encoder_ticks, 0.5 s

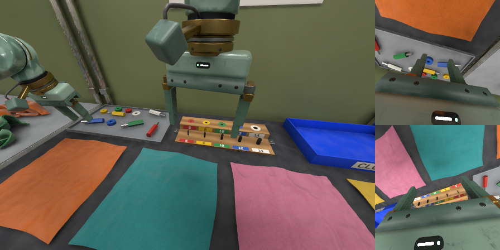R joints 153 -1 -91 78 -91 117 -139, 482 72 178, 0 0 -100, 0 100 0, 110. L joints 108 92 -58 106 136 -120 66, 506 506 84, 29 -3 -96, -16 98 -8, 52. Torso joints 76. Base. Head 20 36. Camera 287 30 316, 76 28 -58, 34 -94 0
3790,2035,1008,2939,1009,3384,472,110,3280,3094,1383,3254,3590,682,2798,52,76,0,0,2048,2277,2454

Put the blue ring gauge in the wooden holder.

3792,2035,1000,2941,1019,3374,474,110,3564,2987,1054,3200,3472,760,2785,52,78,0,0,2048,2276,2454
